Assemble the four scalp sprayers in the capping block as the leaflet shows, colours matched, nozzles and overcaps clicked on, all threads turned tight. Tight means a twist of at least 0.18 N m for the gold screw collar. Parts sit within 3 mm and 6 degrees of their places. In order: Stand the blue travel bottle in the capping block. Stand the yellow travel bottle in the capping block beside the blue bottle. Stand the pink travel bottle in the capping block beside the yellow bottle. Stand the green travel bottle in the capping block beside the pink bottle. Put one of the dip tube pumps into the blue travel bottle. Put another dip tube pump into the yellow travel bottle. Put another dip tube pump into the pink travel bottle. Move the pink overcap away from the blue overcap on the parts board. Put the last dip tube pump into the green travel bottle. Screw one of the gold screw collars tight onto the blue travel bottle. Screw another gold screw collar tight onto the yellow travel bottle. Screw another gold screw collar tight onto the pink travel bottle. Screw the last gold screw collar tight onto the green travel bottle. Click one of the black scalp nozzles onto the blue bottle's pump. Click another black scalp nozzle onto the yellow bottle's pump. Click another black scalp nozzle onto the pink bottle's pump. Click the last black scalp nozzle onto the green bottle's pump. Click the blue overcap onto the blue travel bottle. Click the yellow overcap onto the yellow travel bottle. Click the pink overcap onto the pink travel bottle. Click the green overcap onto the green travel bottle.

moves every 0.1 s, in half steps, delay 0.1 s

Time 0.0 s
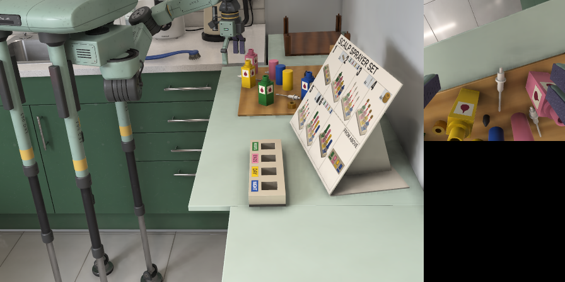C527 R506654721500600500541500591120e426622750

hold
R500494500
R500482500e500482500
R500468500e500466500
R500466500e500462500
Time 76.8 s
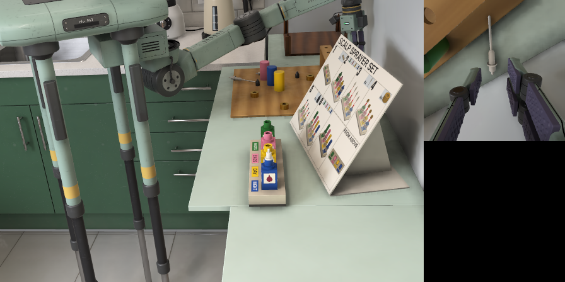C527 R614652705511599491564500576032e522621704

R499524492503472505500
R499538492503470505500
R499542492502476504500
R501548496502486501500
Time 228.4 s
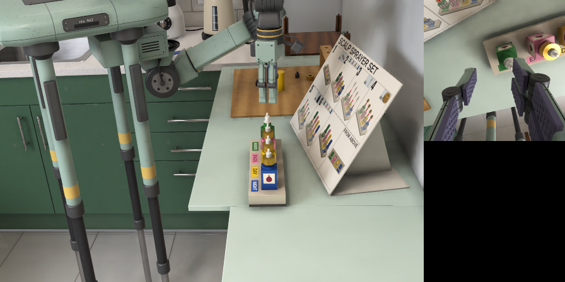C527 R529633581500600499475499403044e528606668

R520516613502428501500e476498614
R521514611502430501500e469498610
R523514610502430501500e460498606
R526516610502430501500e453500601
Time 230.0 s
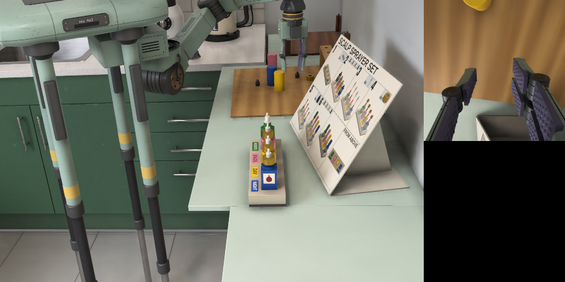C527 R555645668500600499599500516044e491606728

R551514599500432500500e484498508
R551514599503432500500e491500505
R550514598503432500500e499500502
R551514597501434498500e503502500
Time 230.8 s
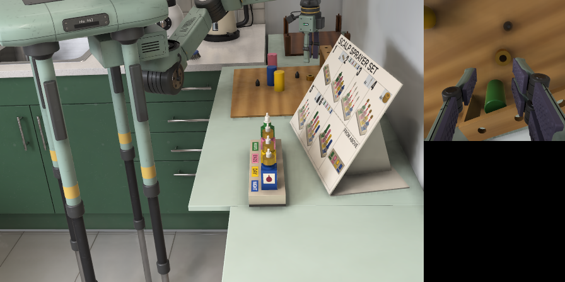C527 R574650707499600499545501589044e489607730

hold
hold
hold
hold
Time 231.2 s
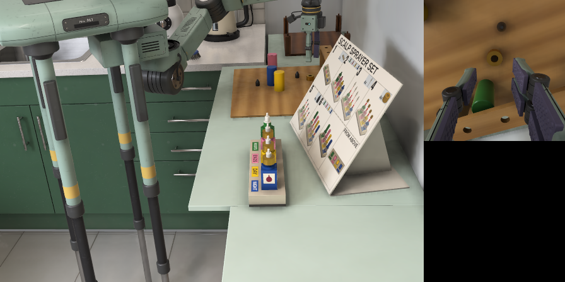C527 R575651709500600500542500591044e489607730

R500520500
R497542500
R499558502
R500560500e496520512
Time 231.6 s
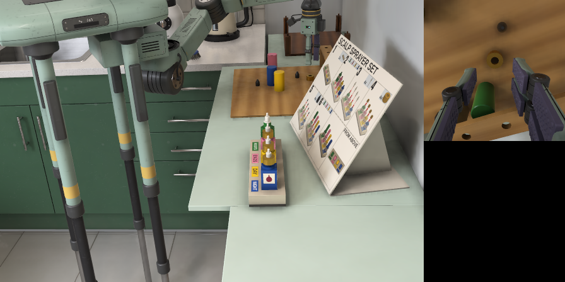C527 R575656709500600500542500591044e489610732

R500554500
R500544500
R499534502
R500526500
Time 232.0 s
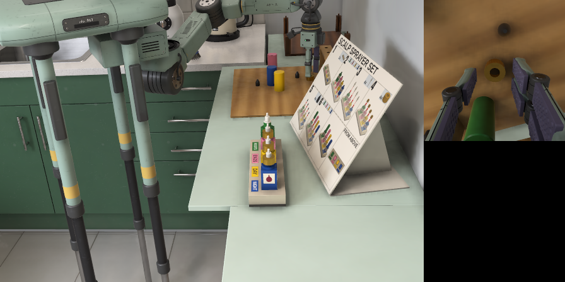C527 R575667709500600500542500591044e489614733

R500514500
hold
hold
R500500500500500500460
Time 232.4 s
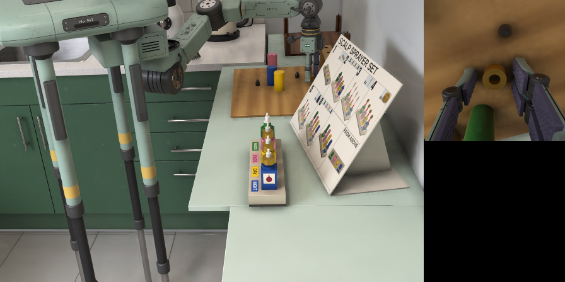C527 R575669709500600500542500591044e489615734

R500500500500500500460
R500500500500500500460
R500500500500500500460
hold
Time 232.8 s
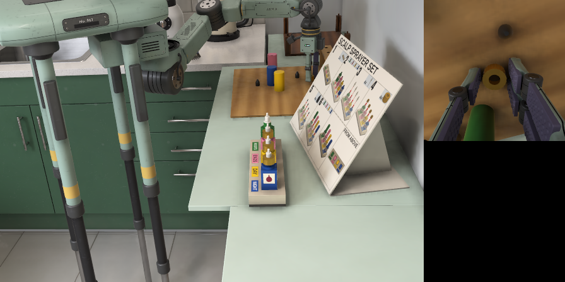C527 R575669709500600500542500591026e489615734

hold
hold
hold
hold
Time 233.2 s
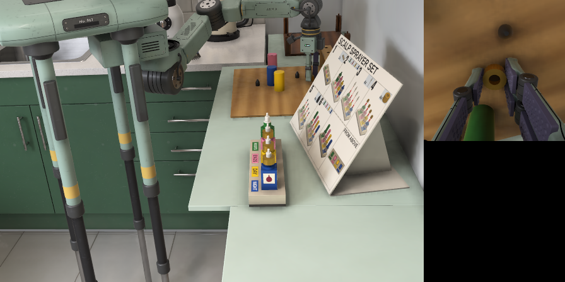C527 R575669709500600500542500591026e489615734

hold
R496474492500498500500
R492452478500494500500
R479448445502484501500e502484491
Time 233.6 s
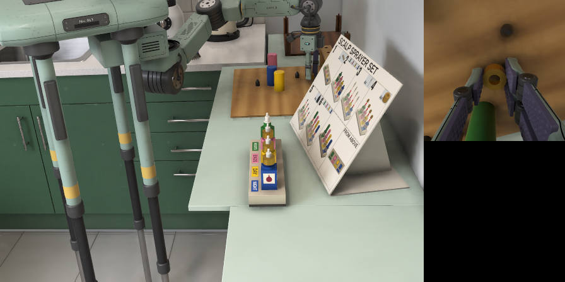C527 R574664707500600500540500592026e488613733

R470462415502476501500e505486491
R466470401500472500500e507482488
R464470397499470502500e510492490
R461472395499470502500e517492485
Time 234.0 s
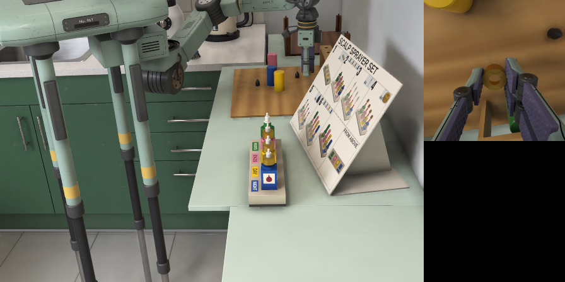C527 R568657688500600500522499598026e489610731

R462472393499470502500e522484479
R464472397499470502500e529490477
R464470395497470500500e531488474
R464474397499470502500e536494470
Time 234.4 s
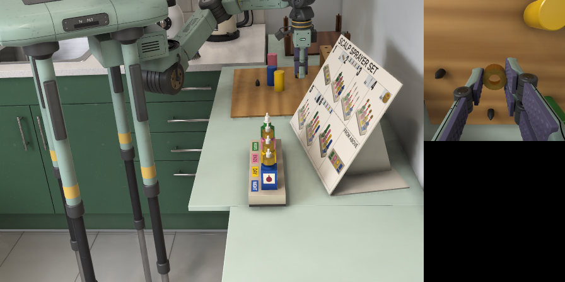C527 R560651666500600500501500600026e495607726

R462472396500470500500e541492464
R461472395499470502500e539484457
R463470399499470502500e544488454
R464470397499470502500e547488448
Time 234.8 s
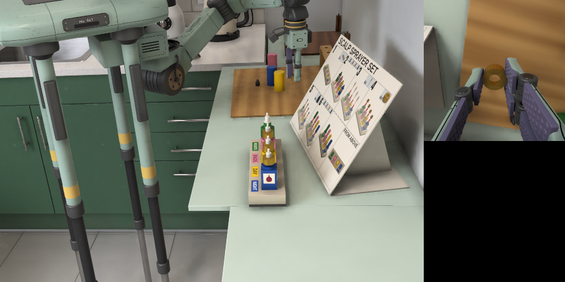C527 R552645644500600500479500598026e503604717

R464472397500470500500e550496443
R464474397500470500500e545490436
R462472396498470499500e547494430
R464470397498470499500e542486424
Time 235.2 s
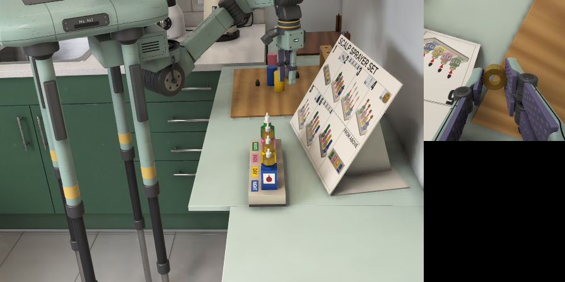C527 R544639623500600501458499591026e513602704

R464472397499472502500e542492418
R464474397499472502500e534488415
R464474397498470499500e534494409
R462470396498470499500e526488406
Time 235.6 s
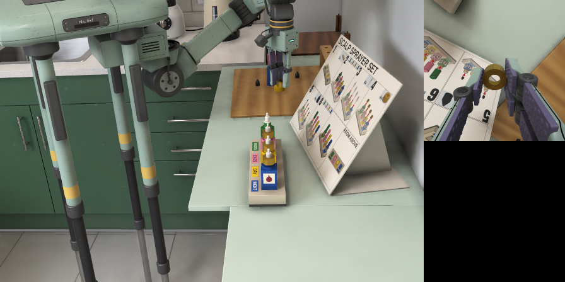C527 R537633601500600500440500580026e521600685

R462472396498470499500e525496400
R464472397500470500500e513488400
R464478400500472500500
R467500410498474499500e498490419
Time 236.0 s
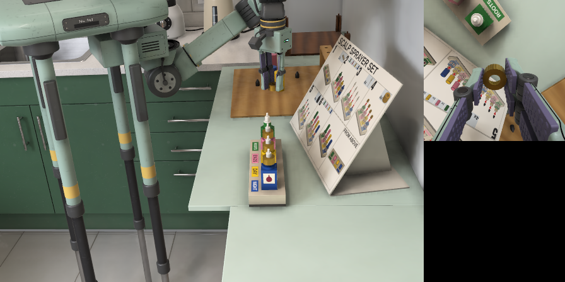C527 R530628582499600501426499567026e524598669

R473528425498478499500e513520436
R486548456497486500500e519534466
R494550482
R498532499
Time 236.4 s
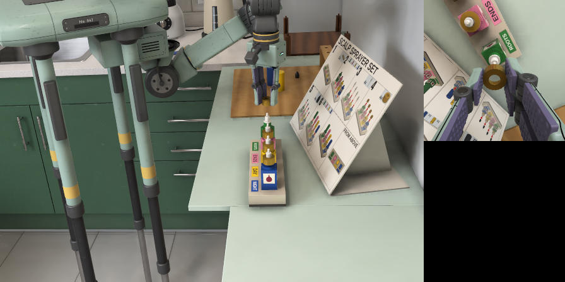C527 R525634569500600500418500557025e526600655

hold
R502502501
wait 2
R500500500
R500506500
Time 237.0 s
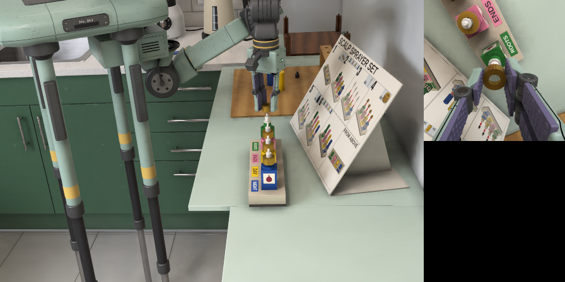C527 R525637569500600500418500557026e527602656

R500518500
R500528500
R500534500
R500534500
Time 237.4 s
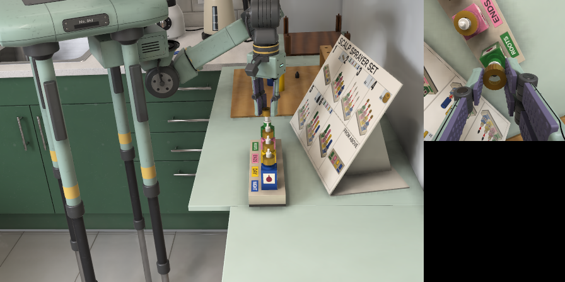C527 R525642569500600500418500557025e528604657

R500528500
R500516500500524500500
R500508500500568500500e512524494
R500504500500602500500e515532491
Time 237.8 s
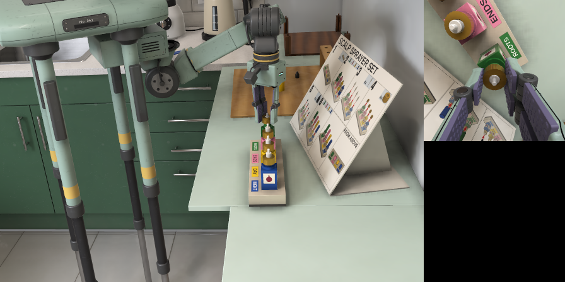C527 R525645569500600500431500573026e530608656

R500504500500612500500
R500504500500616500500
R500504500500614500500e505512494
R500504500500612500500e501502498
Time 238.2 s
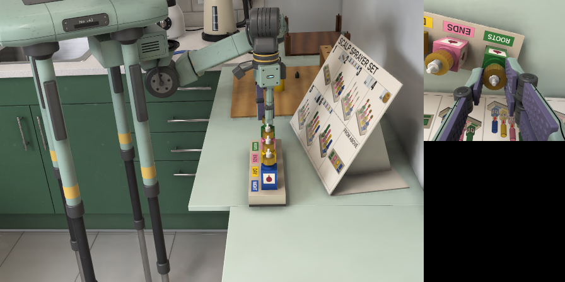C527 R525646569500600500504500600026e532614654

R500506500500616500500e502502501
R500506500500614500500e500502500
R500504500500616500500e502508497
R500504500500614500500e500502500
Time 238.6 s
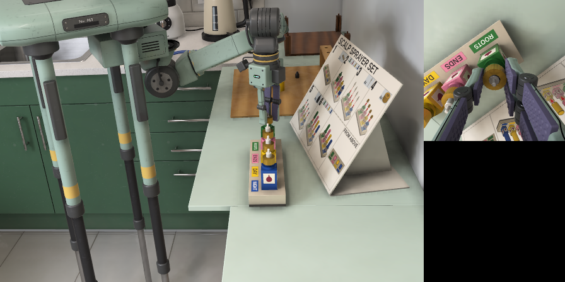C527 R525646569500600500576500565026e533614654

R501506498500614500500e503506500
R500506500500614500500e500498503
R500506500500616500500e502502501
R502506501500614500500e502504501
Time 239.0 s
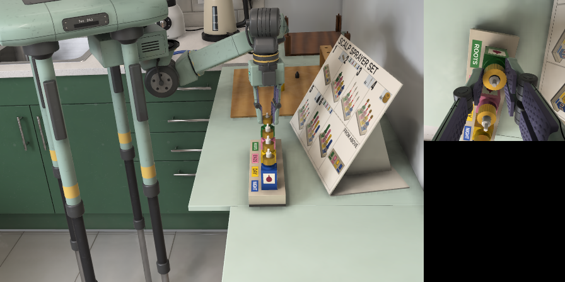C527 R525646569500600500599500490026e533614654

R501506498500616500500e500502500
R501506498500612500500e499500502
R500506500500616500500e499498504
R500506500500614500500e503508500
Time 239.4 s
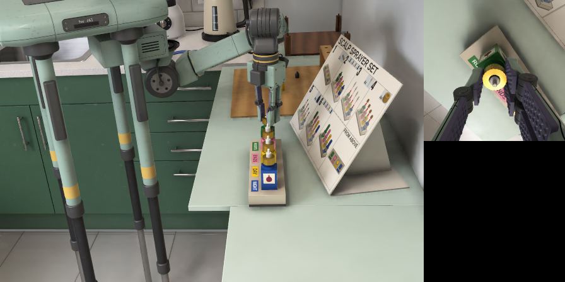C527 R525646569500600500568500427026e532614654

R500506500500614500500e500500503
R501506498500616500500e503508500
R501506498499614502500e500500503
R501506498500614500500e502504501
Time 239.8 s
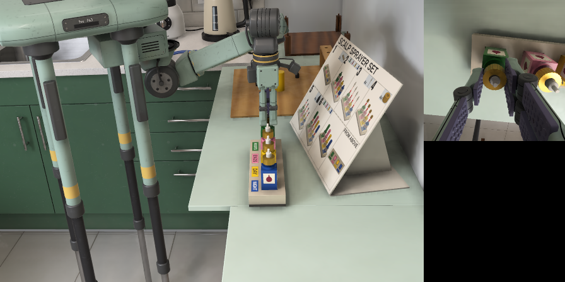C527 R525646569500600500483500402026e532614654

R500506500500614500500e502504501
R500504500500614500500e502502501
R500504500500614500500e504512498
R500504500500592500500
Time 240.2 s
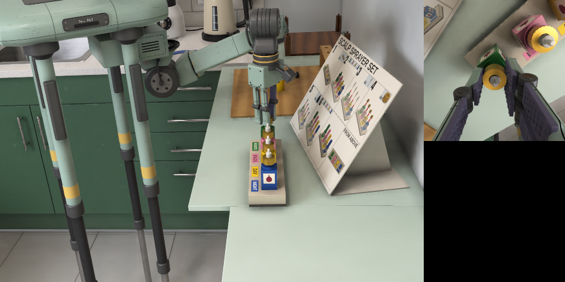C527 R525646569500600500423500437026e533614654

R500504500500546500500
hold
hold
R500504500502500501511
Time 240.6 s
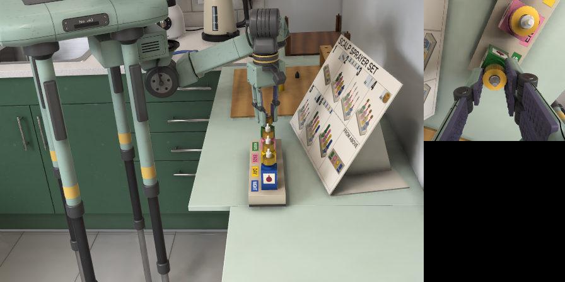C527 R525646569500600500407500463026e533617654

hold
hold
hold
R500500500498492499500
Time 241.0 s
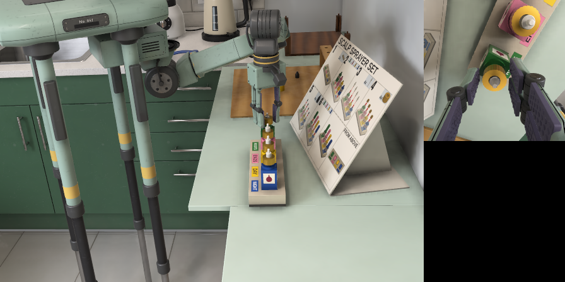C527 R525647569500600500407500463037e534617653

R501500498498450499500e495484509
R500500500500404500500e490468513
R500498500500380500500e485458516
R500500500500378500500
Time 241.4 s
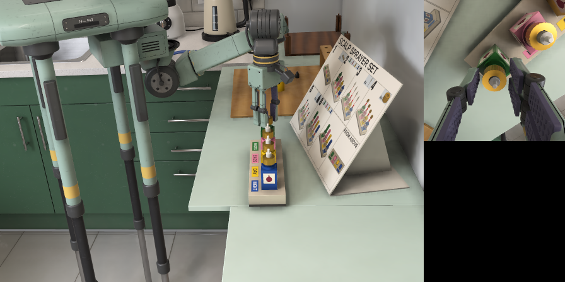C527 R525647569500600500441500419037e532612655

R500500500499374502500e482460514
R500500500499376502500e488474508
R502498501500374500500
R500500500500376500500e499496502
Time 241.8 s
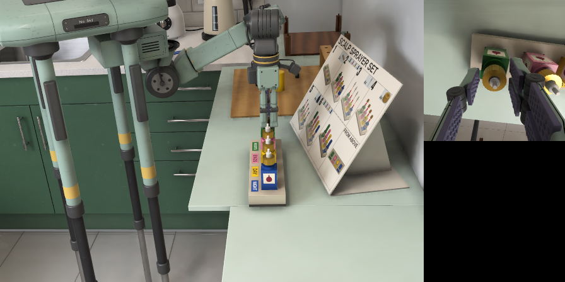C527 R525647569500600500517500401037e529607657

R500500500500378500500
R500502500500378500500e504508498
R500500500500374500500
R500500500500374500500e502506497
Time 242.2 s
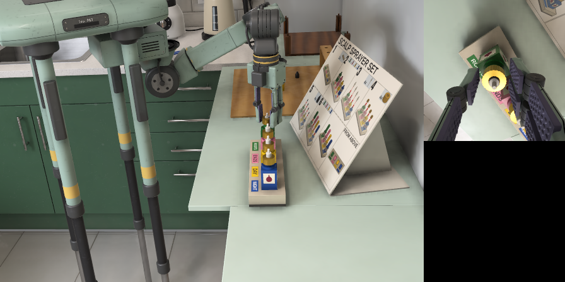C527 R525647569500600500587500451037e529605657

R500500500500374500500e501504498
R500500500499376502500e501504498
R500500500500374500500e503504500
R500500500500376500500
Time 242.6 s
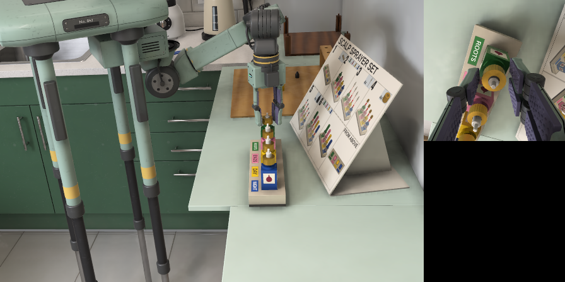C527 R525646569500600500588500547037e529606657

R498502499500374500500e500500500
R500500500500376500500
R500500500500376500500e503506500
R500498500500376500500e503504500
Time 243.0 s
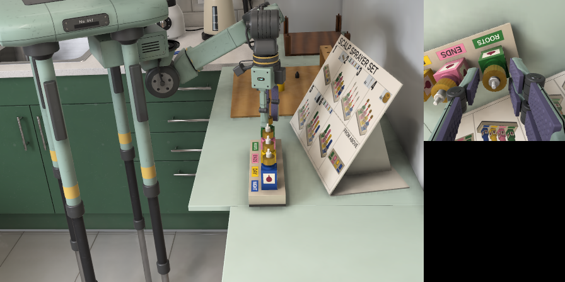C527 R525647569500600500517500599037e529605657

R500500500499376502500e503506500
R500500500500382500463e500500500
R500500500500426500500
R500500500500470500500
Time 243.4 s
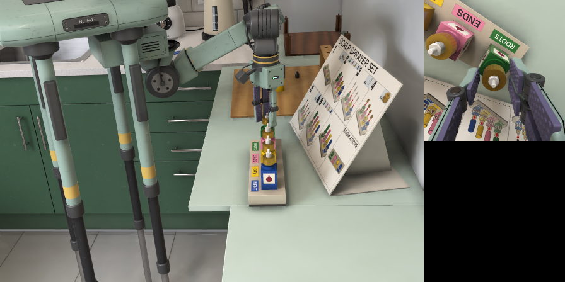C527 R525647569500600500445500583032e529606657

hold
hold
hold
hold
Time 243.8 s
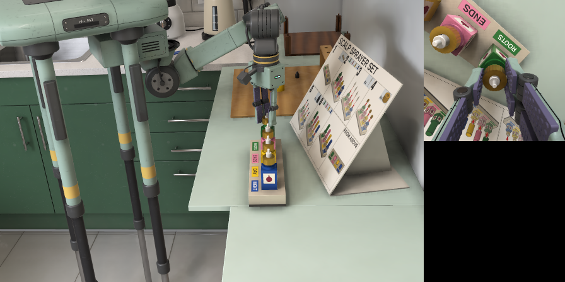C527 R525647569500600500443500582026e529606657

hold
R500500500500508500500
R500500500500550500500
R500500500500596500500
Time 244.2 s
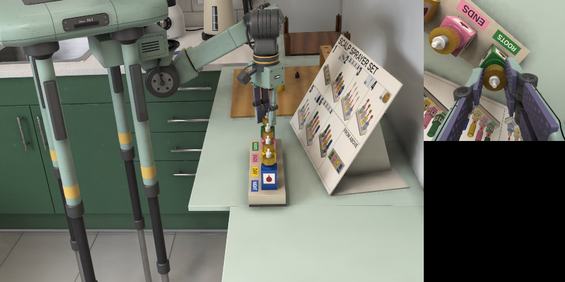C527 R525647569500600500454500589025e530607657

R500502500500620500500e517542485
R500502500500624500500
R500500500500624500500e505514494
R500500500500624500500e502504497
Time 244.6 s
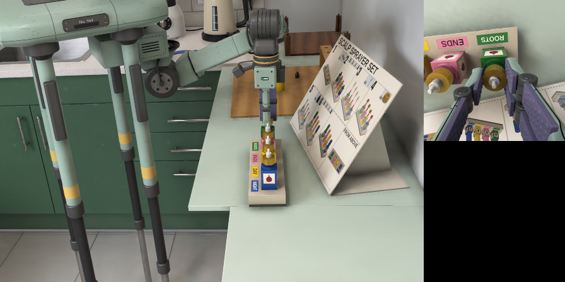C527 R525647569500600500540500592025e533615655

R500502500500624500500e501502498
R500502500500626500500e501502498
R500500500500626500500e498498499
R500502500500626500500e498496499
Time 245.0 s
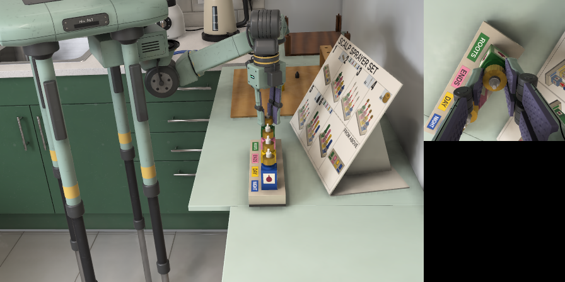C527 R525647569499600500596501527025e533615655

R500500500498626499500e500500500
R500500500498624499500e500500500
R500500500500624500500e500500500
R500500500500624500500e500498500
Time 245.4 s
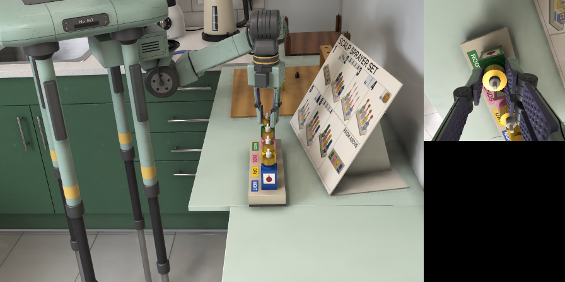C527 R525647569500600500581500442025e533615655

R500500500500626500500e500498500
R500500500500624500500e499498502
R500500500500626500500e503510500
R500500500500624500500e500502500
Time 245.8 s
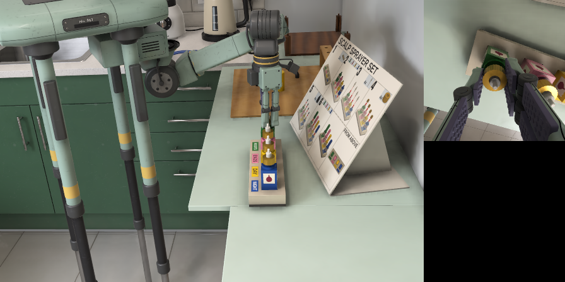C527 R525647569500600500505500400025e533615654

R500500500500626500500e500500500
R500500500500622500500e499496502
R500500500500624500500e502506497
R500500500500616500500e504510498
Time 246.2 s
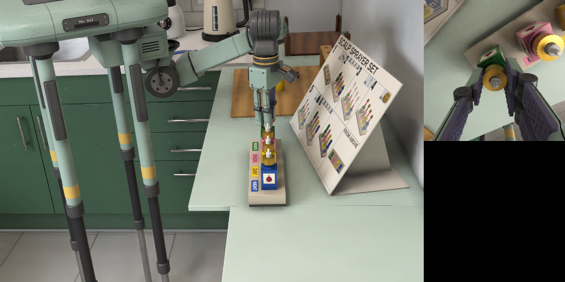C527 R525647569500600500433500426025e533615655

R500500500500578500500
Re499498502
hold
R500500500500500500500
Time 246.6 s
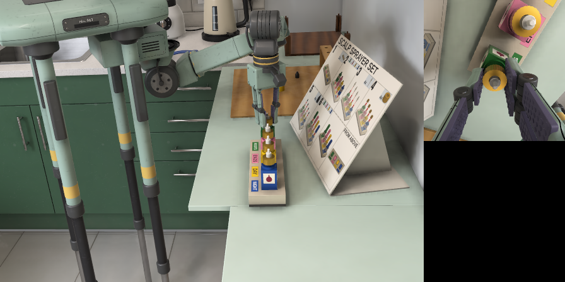C527 R525647569500600500407500463025e533616654

hold
R500500500500500500511
hold
hold
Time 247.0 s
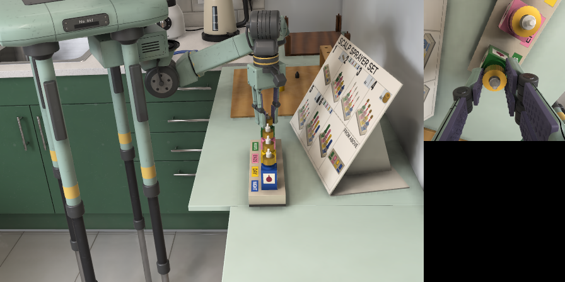C527 R525647569500600500407500463032e533616654

hold
R500500500500492500500
R500500500500450500500
R500500500500404500500e490470513
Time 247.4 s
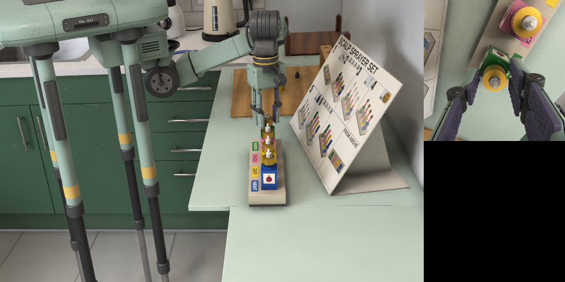C527 R525647569500600500413500451037e533615654

R500500500500380500500
R500500500500376500500e482456514
R500500500500378500500
R502498501500374500500e491482508
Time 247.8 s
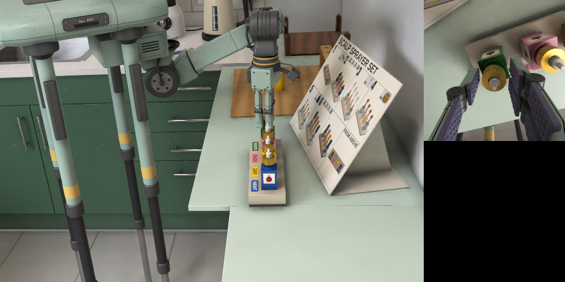C527 R525647569500600500482500402037e529607657

R500500500499376502500e500500503
R500500500500376500500e502502501
R500500500500376500500e501504498
R498500499500374500500
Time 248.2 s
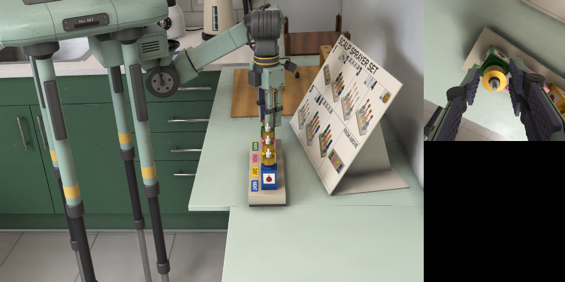C527 R525647569500600500567500425037e529607657

R500500500500378500500e500500500
R500498500500374500500
R500500500500374500500e504506498
R500500500500374500500e501504498
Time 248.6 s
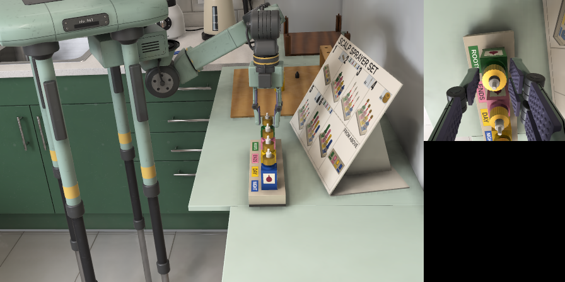C527 R525647569500600500600500505037e529606658

R500502500500374500500e502506497
R500500500500376500500e501504498
R500500500500376500500e500498500
R500500500500376500500e500498500
